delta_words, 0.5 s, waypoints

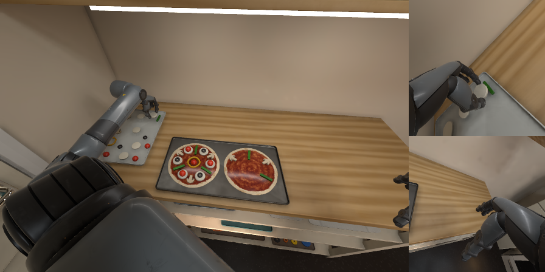R 446 357 128, 0 100 0, 71 0 71, 96, tips 17 -13 122, 29 106 123, 6 107 125, -18 107 121. L -277 539 650, 0 100 -1, -32 -1 -95, 20, tips 16 -21 123, 26 -72 125, 6 -44 68, -13 -41 61. Base. Head 38 48. Camera 1451, 0 74 67, 100 0 0

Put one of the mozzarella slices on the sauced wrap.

R right 0 L right 149 up 9 near 112 cw 23 close 15t501493499i500507499m500500499r500500499 B500500500 E500500
